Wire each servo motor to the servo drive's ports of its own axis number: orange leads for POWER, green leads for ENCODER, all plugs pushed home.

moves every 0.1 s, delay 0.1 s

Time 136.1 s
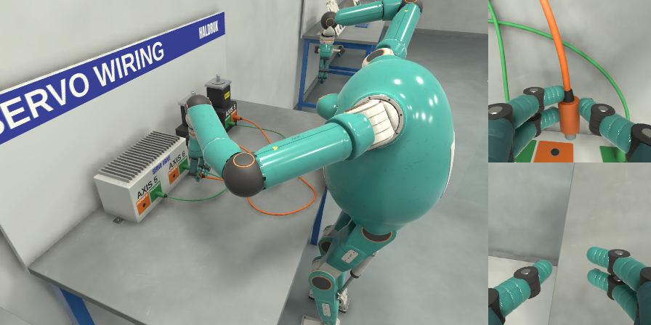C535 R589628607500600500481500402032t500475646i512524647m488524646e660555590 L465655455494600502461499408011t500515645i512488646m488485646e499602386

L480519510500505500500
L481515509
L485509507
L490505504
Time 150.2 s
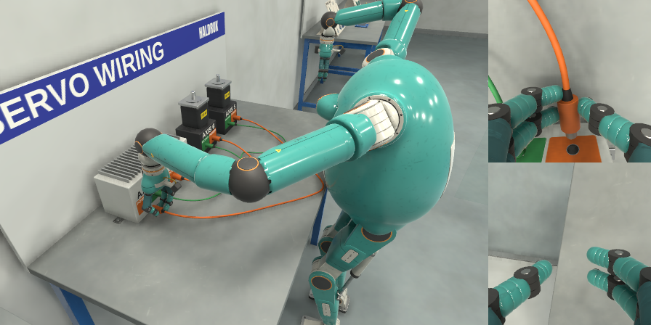C535 R589628607500600500481500402032t500475646i512524647m488524646e660555590 L438664425495600502449499414012t500515645i512486646m488485647e502602381

L495500502499501499500
L493499503499501499500
L492499504500501499500
L493500503500501499500
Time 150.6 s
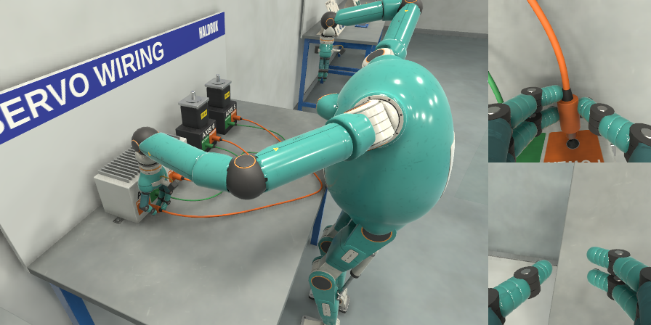C535 R589628607500600500481500402032t500475646i512524647m488524646e660555590 L435664426496600502447499415012t500515645i512486646m488485647e501602384

L495500502
hold
hold
hold
L499500499
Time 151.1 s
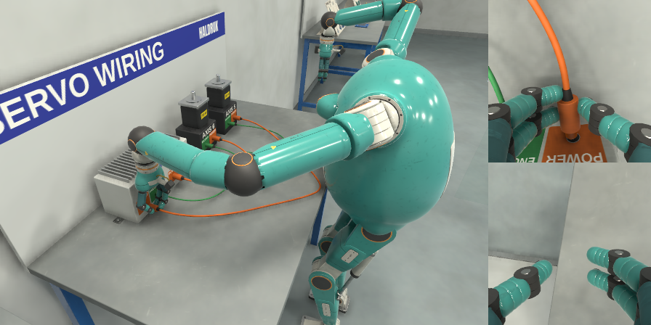C535 R589628607500600500481500402032t500475646i512524647m488524646e660555590 L434664427497600502447500415012t500515645i512486646m488485647e499602386

L498501499
L498500500
L497500501
L496500502
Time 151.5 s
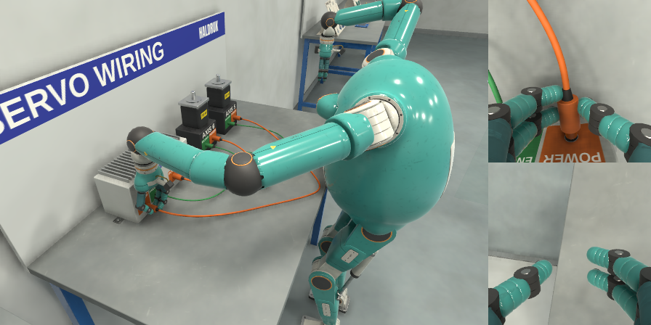C535 R589628607500600500481500402032t500475646i512524647m488524646e660555590 L433664426497600502447500415012t500515645i512486646m488485647e499603387

L495500502
L495500502
L494500503t500483492i500512495m500517493
L493500503t500480490i500514494m500518492
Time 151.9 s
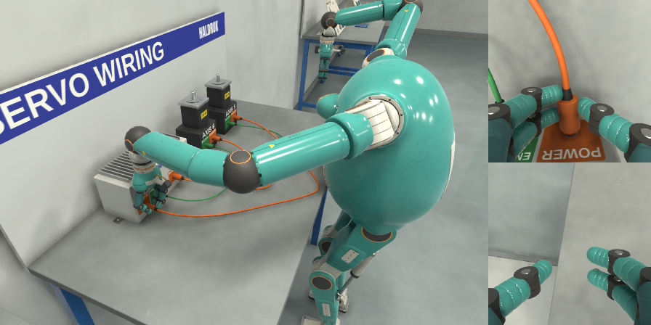C535 R589628607500600500481500402032t500475646i512524647m488524646e660555590 L431664427497600502447500415012t500515645i512486646m488485647e498603389

L492500503t500478489i500515493m500520491
L491500504
L491499505t500479490
L493500504
